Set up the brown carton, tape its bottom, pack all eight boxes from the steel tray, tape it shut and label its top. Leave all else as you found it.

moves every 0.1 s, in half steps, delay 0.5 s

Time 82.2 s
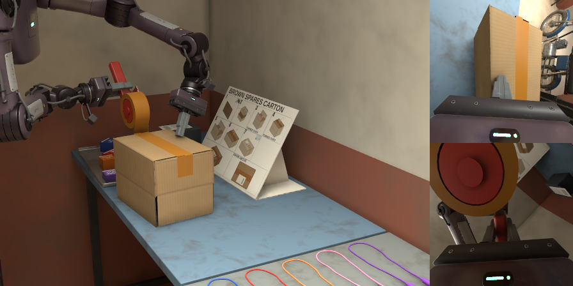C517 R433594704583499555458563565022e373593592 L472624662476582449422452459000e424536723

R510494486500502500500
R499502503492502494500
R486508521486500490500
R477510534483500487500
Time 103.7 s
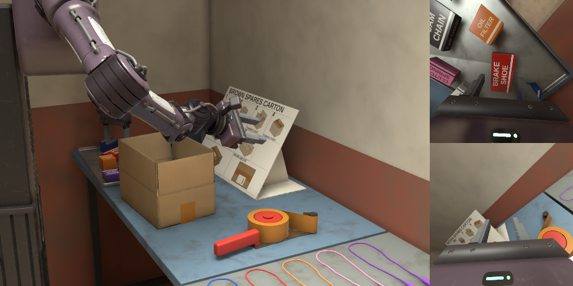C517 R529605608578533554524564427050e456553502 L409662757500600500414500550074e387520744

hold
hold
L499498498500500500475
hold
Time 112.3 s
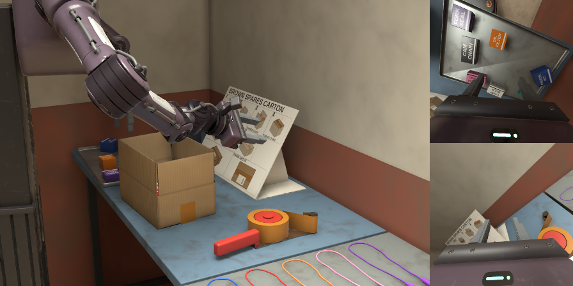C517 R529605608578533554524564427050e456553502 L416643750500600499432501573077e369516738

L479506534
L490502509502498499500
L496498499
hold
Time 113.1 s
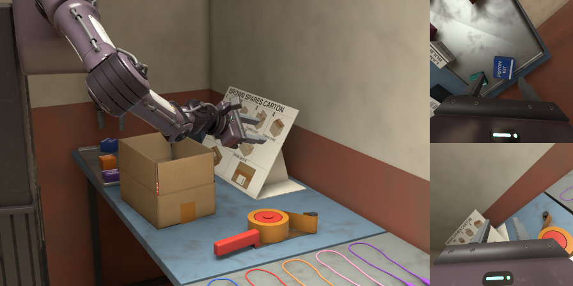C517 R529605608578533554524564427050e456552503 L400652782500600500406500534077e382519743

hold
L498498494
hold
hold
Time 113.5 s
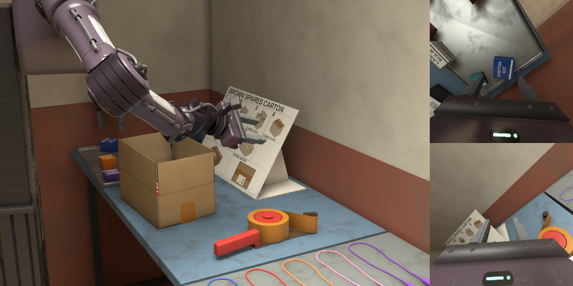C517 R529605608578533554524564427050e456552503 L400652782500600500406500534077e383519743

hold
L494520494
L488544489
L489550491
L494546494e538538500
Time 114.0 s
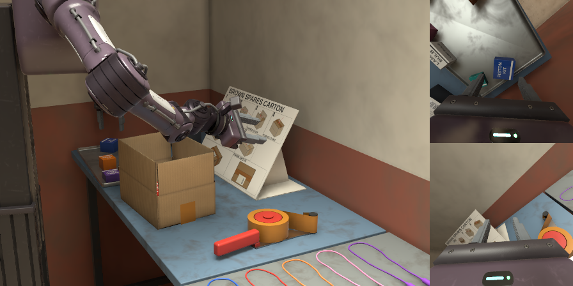C517 R529605608578533554524564427050e456552503 L400652782500600500406500534077e382519743

L496542495e527540500
L494536496e520536498
L497520497
hold
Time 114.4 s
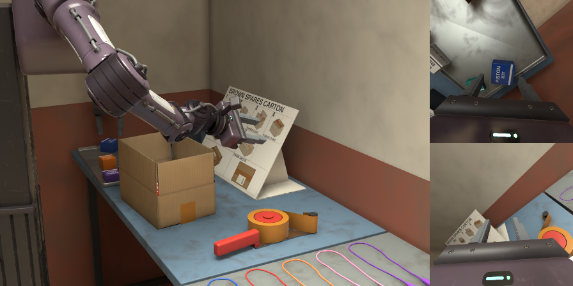C517 R529605608578533554524564427050e456552503 L399659781500600500406500534077e387521744

hold
hold
hold
hold
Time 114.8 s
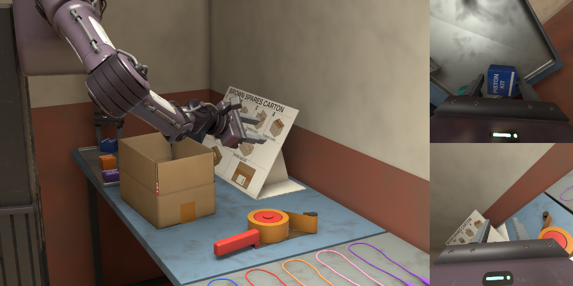C517 R529605608578533554524564427050e456553502 L398668780500600500406500534077e393529744

L498498501
hold
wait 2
L499464498
L499432498
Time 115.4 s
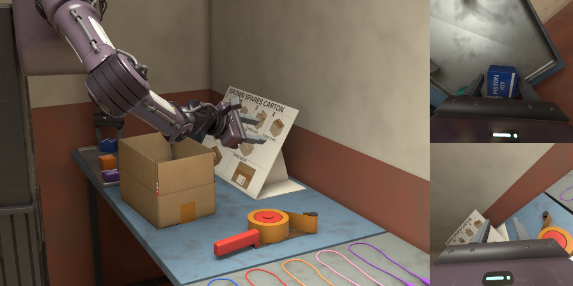C517 R529605608578533554524564427050e456553502 L398668780500600500406500534077e394530744

L497422499
L499434496
L499460496
hold
hold
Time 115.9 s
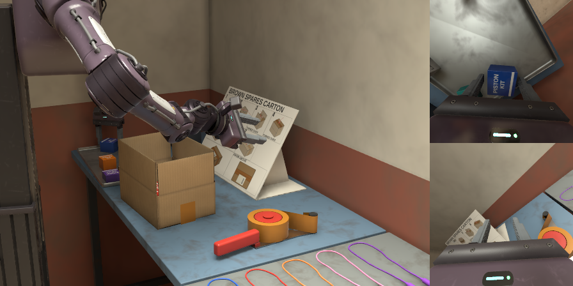C517 R529605608578533554524564427050e456553502 L398665781500600500406500534077e392527744

L500500500
hold
hold
hold
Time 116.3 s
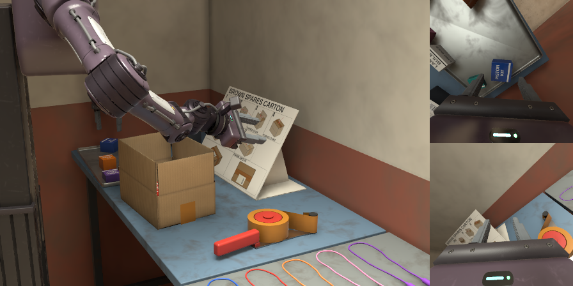C517 R529605608578532554524564427050e456553502 L398652780500600500406500534077e383517743

L497498497
hold
hold
hold
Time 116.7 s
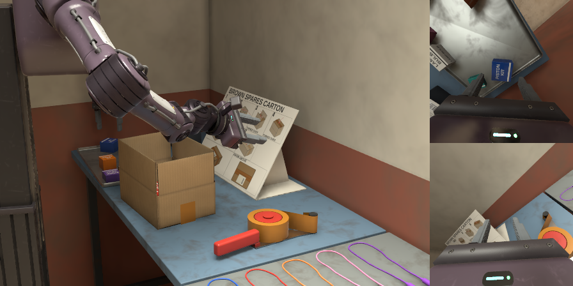C517 R530605609578533554524564427050e456553502 L398652781500600500406500534077e383517743

L497524499
L497548499
L499552498
L499546498
L497542499
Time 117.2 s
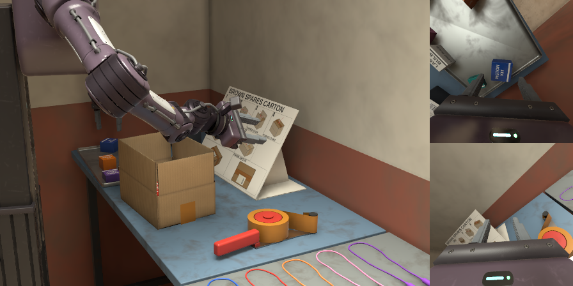C517 R529605608578533554524564427050e456553502 L398652780500600500406500534077e383517743

L497536497
L499520496
hold
hold
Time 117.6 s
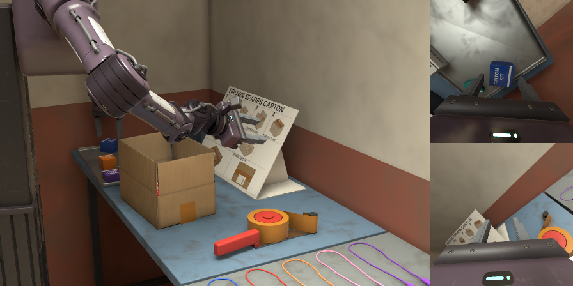C517 R529605608578533554524564427050e456553502 L398660781500600500406501534077e389523744

hold
hold
hold
L500498500
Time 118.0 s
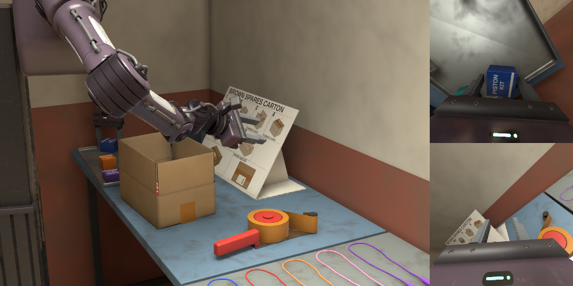C517 R529605608578533554524564427050e456553502 L398668780500600500406500534077e394530744

hold
hold
hold
L499498498500500500475
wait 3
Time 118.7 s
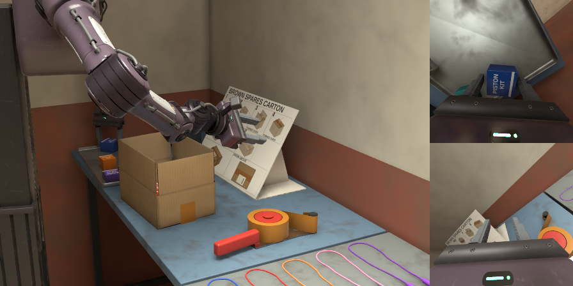C517 R529605608578533554524564427050e456553502 L398668781500600500406500534077e394531744

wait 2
L497480499
L497450499
L503422489500496500490
L512408467498490501500
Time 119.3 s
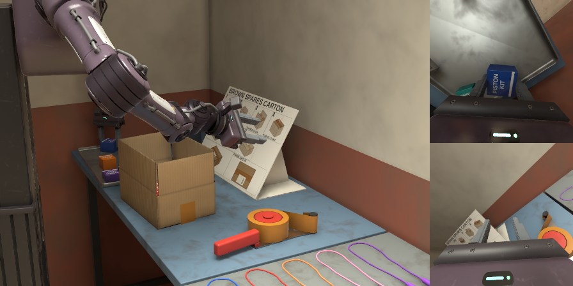C517 R529605608578533554524564427050e456553502 L398668781500600500406500534058e394531744

L527412441498486501500
L545428416499484503500
L556444400497482503500e457470482
L559452395496482501500
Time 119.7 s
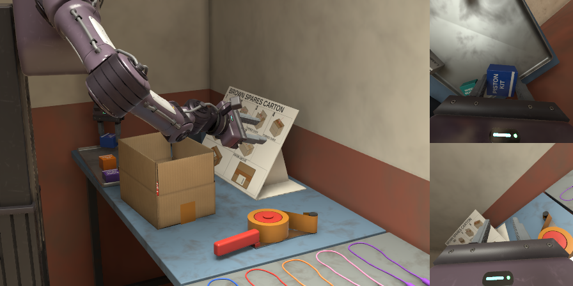C517 R529605609578533554524564427050e456553502 L398661781500600500406500533058e391526744

L558456393498482501500
L556460392498482501500
L555460390498484501500
L555460390498484501500
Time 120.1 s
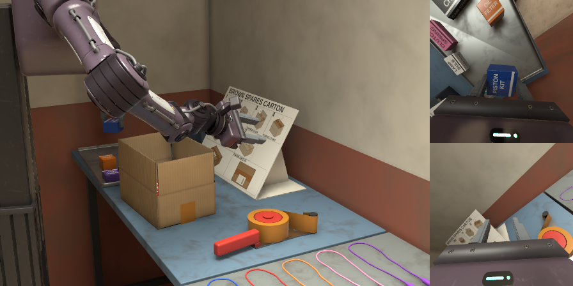C517 R529605608578532554524564427050e456553502 L406644766499600500403499523058e377511741

L555462390498484501500
L556462392499484503500
L555462390499482503500
L555464390500482500500
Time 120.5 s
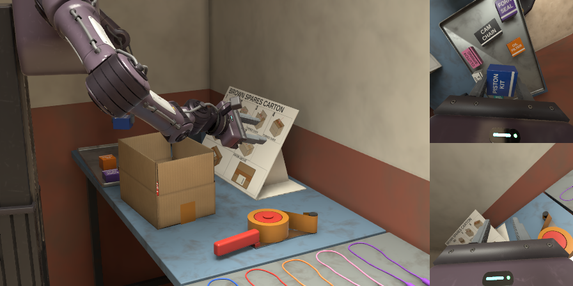C517 R529605608578533554524564427050e456553503 L419635743499600498400499509058e372508738

L555464388500484500500
L555464388500484500500
L553466389500482500500
L553466389500482500500e643552494
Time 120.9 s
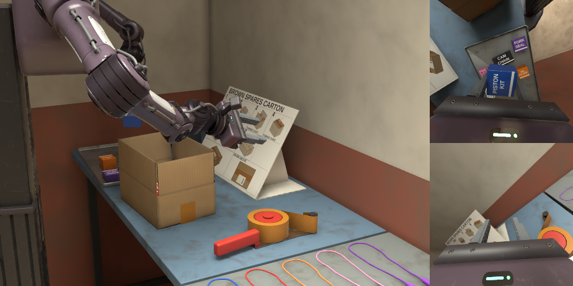C517 R529605608578533554524564427050e456553503 L432626719498600497400498497058e376511740

L550468387500482500500e661530478
L550470387500482500500e673502455
L549472384501482502500e675478436
L551474383500482500500e664450414
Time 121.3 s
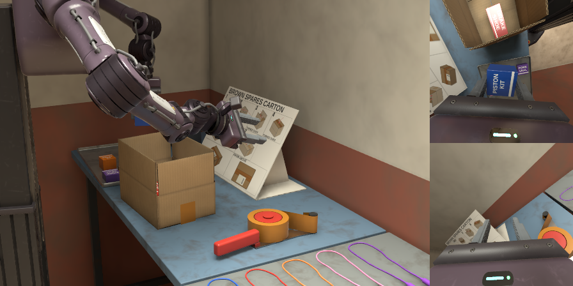C517 R529605608578533554524564427050e456553503 L444618695498600497401498484058e393521745

L549478384502482499500e647436396
L547486384502480499500e618452385
L545502385501480497500e594490386
L543524392501480497500e570522390
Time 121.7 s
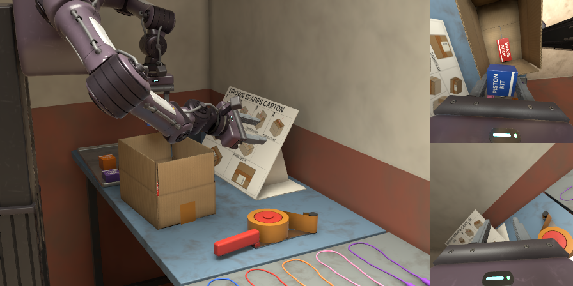C517 R529605608578533554524564427050e456553503 L456612670499600498404498471058e427528740

L533558418499482498500e545544412
L516594457499488498500e521558447
L503618489e504568473
L497624503e495572483
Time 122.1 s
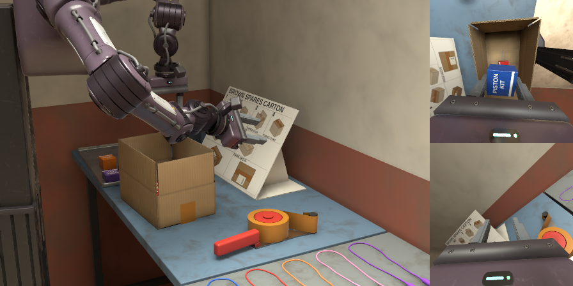C517 R530605608578533554524564427050e456553502 L467608645499600500410499457058e460517717

L496622506e491570484
L495620504e490566480
L497610503e487560479
L497592503e488550481
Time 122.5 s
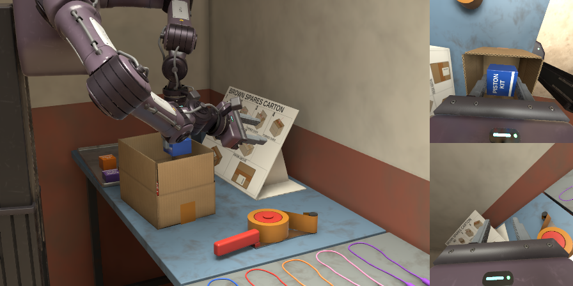C517 R530605607578533554524564427050e456552502 L473624629500600501415500447058e471525697

L495570504
L495550504
L497530505
hold
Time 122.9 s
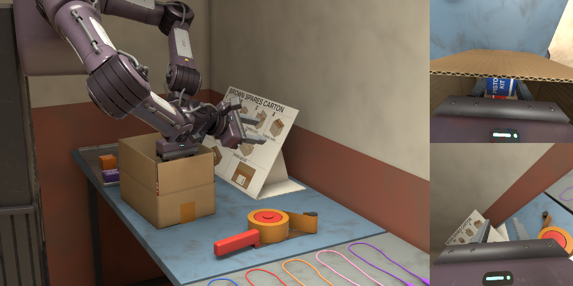C517 R529605608578533554524564427050e456553502 L473651629500600501415500447058e470540692

hold
hold
L498498501
hold
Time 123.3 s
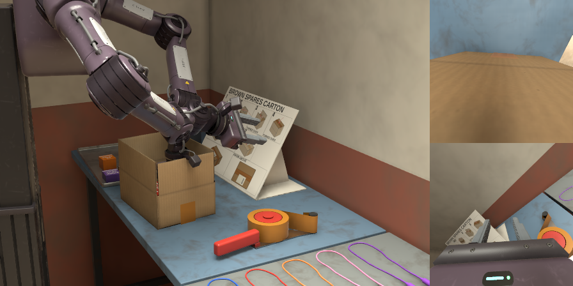C517 R529605608578533554524564427050e456553502 L473666630500600500415500447058e467550688

L496500501
hold
L497498503
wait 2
L498500501500500500517
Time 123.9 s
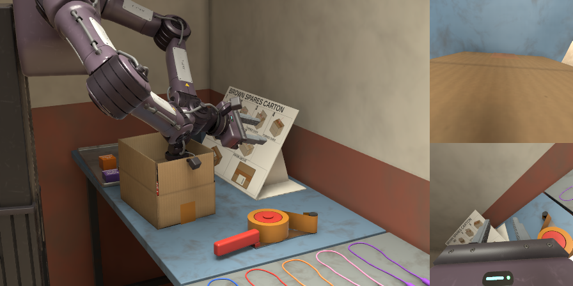C517 R529605608578532554524564427050e456553502 L473667630500600500415500447058e467551688

hold
hold
hold
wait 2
L499492503
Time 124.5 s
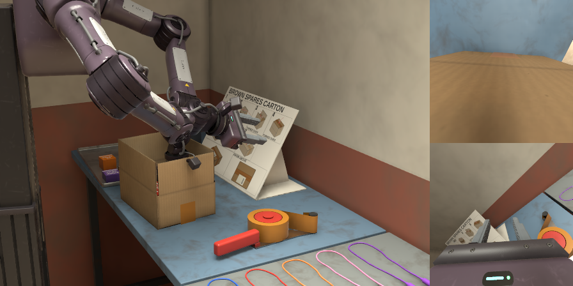C517 R529605608578533554524564427050e456553502 L473667630500600500415500447058e467551688

L497466503
L496436501
L497406503e514446525
L498386501e515434527
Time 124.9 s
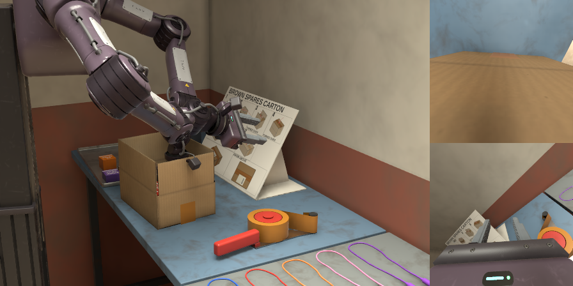C517 R529605608578532554524564427050e456553502 L473667630500600500415500447075e467551688

L498380501e512434524
L494380502e509434522
L493378504499498504500e505430523
L483384514498496507500e501414523
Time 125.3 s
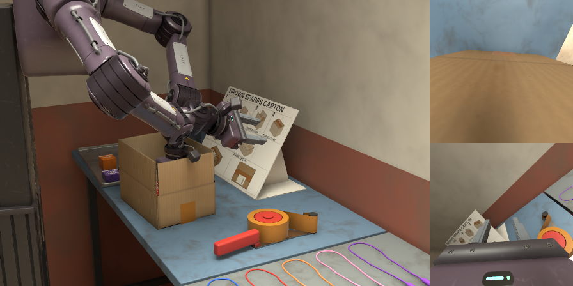C517 R530605608578532554524564427050e456553502 L473659630500600500415500447075e467547691

L453414542498490513500e484432547
L424448570499480517500e462464577
L413474589499474517500e446468588
L413488597499470517500e432474591
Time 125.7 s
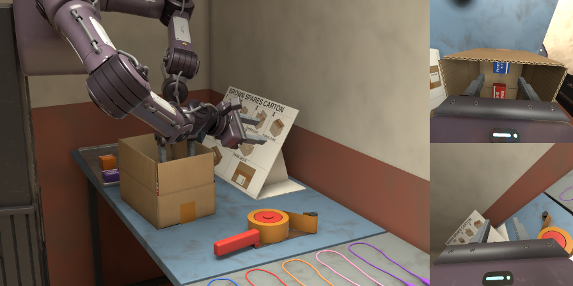C517 R529605608578532554524564427050e456553502 L473634630501600500415501448075e470533696

L418496600502466514500e418488593
L423502600506462511500
L427510601507456508500
L430516602508452506500
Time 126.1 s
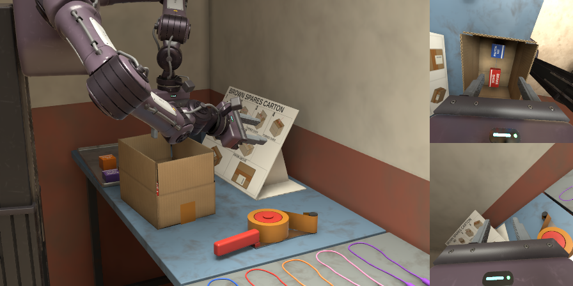C517 R530605607578532554524564427050e456552502 L464614638493600498420493440075e466519708

L432526603509448501500
L435540598510444499500
L440556588511438494500e328528521
L443570579512436492500
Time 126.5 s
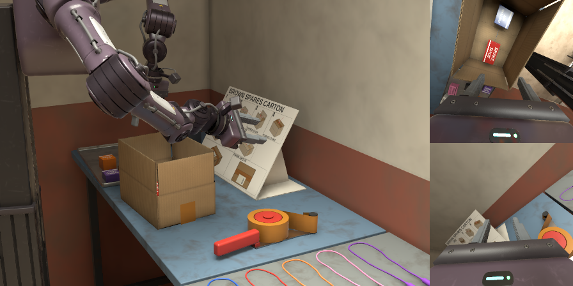C517 R529605608578533554524564427050e456552502 L447613660484599496439487422075e448516729

L445584566512440490500
L449594550510446486500e434492492
L451600539508454487500e480494498
L455596529506462487500
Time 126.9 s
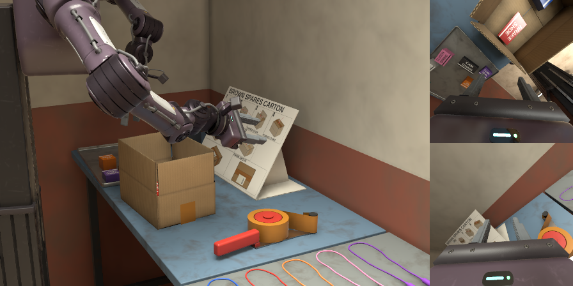C517 R529605608578533554524564427050e456552502 L432619682484599495475491404075e413520744

L468574519503474491500
L480548509500486494500
L489522499501494496500
L497506497
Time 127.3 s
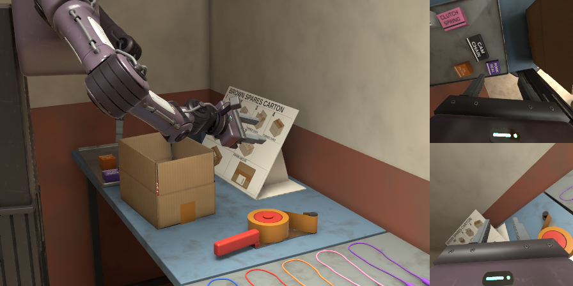C517 R529604608578532554524564427050e456552502 L420638697493600498520499402075e387521744

hold
L499498496
L499502496500500500496
L501522496
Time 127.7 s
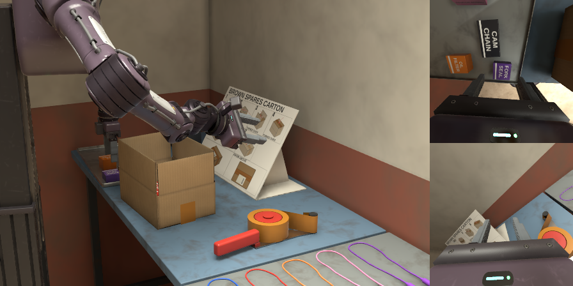C517 R529605608578533554524564427050e456552503 L413655703499600500541500409075e391524744

L502544493
L502550493e539540498
L501546496497502499500
L497540497
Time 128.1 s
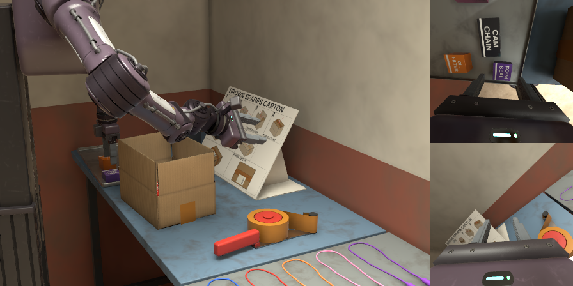C517 R529605608578533554524564427050e456552503 L412656702500600501541500409075e392525744

L499534498e517530493
L497520499e504520494
hold
hold
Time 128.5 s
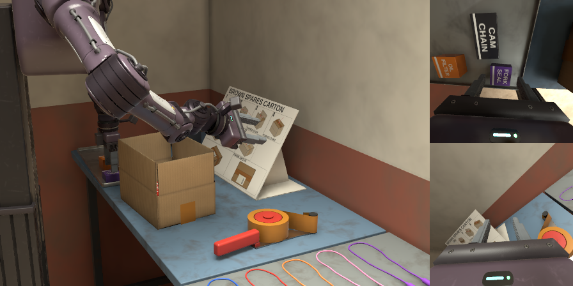C517 R529605608578533554524564427050e456552503 L413664701500600501541501409071e399531744

hold
hold
hold
L499498498
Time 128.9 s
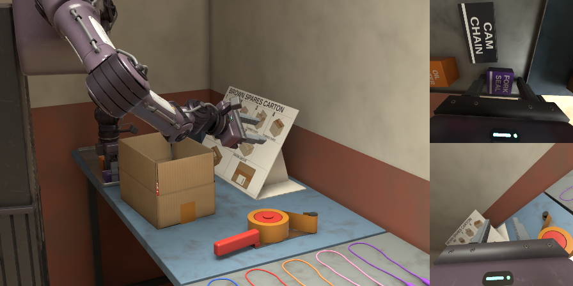C517 R529605608578533554524564427050e456552503 L413671701500600500541500409071e403537743

hold
hold
hold
L497500499500500500475
hold
hold
L499498498
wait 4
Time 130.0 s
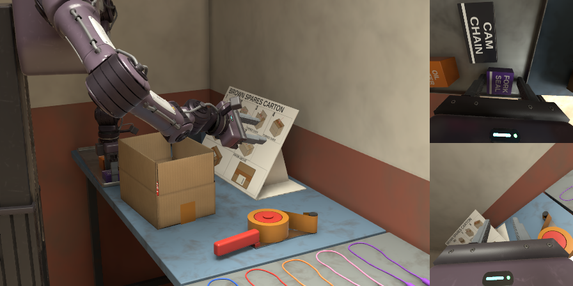C517 R529605608578533554524564427050e456552503 L413671701500600499541499409071e403537743

L497484499502500499490
L497454499
L499426496499506503500
L498406488494516508500
L506398473488528514500
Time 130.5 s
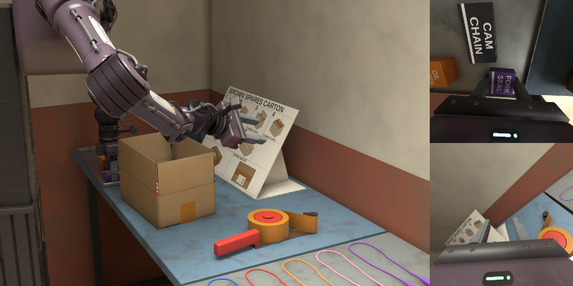C517 R529605608578533554524564427050e456552503 L413671701500600499541499409051e403537743

L517396455483540518500
L528400443479548519500
L541406437478552516500
L551412437481552512500
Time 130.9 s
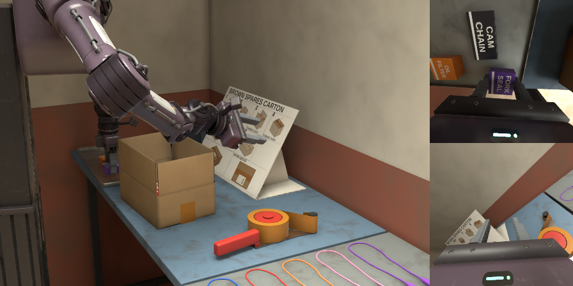C517 R529605608578533554524564427050e456552503 L413662701500600500539500408051e396530744

L560418437482552508500
L567426434482550504500
L572434431485548499500
L576440428488546495500e625510477
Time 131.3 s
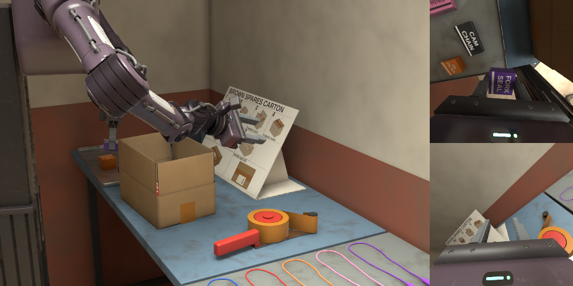C517 R529605608578532554524564427050e456552503 L417639692487599489512491401050e390522744

L581448424489542491500e630482467
L582456421492540488500e634454453
L579462420497538484500e631440437
L576472415501534483500e624440421
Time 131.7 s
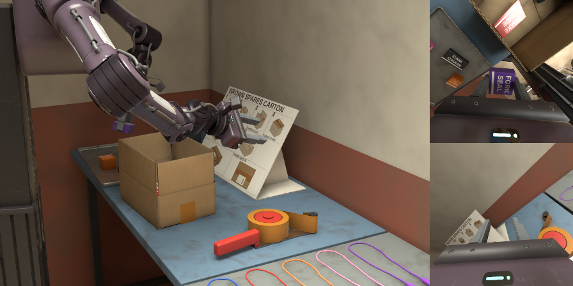C517 R530605608578533554524564427050e457552503 L430621678476595482475476406050e407527745

L574486409504532480500e613460407
L569504407507530477500e601484396
L561524407509526476500e589500383
L547554422512520477500
